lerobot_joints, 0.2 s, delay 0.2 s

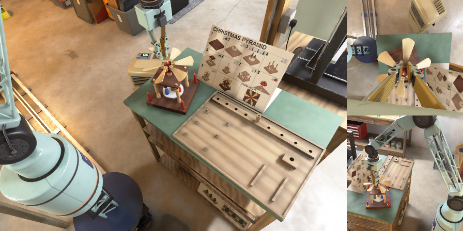R joints 7 26 110 2 44 -88, 710 -69 268, 0 3 -100, 98 -18 -1, 15. Torso joints 173. Base. Camera 194 -720 903, 36 47 -81, 66 -74 -13
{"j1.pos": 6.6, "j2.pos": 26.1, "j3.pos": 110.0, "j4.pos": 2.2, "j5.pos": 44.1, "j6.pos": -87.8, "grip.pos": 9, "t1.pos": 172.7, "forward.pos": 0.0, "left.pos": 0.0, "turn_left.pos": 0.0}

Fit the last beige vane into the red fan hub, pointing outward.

{"j1.pos": 6.6, "j2.pos": 26.0, "j3.pos": 110.5, "j4.pos": 1.6, "j5.pos": 43.5, "j6.pos": -88.0, "grip.pos": 4, "t1.pos": 172.7, "forward.pos": 0.0, "left.pos": 0.2, "turn_left.pos": 0.0}
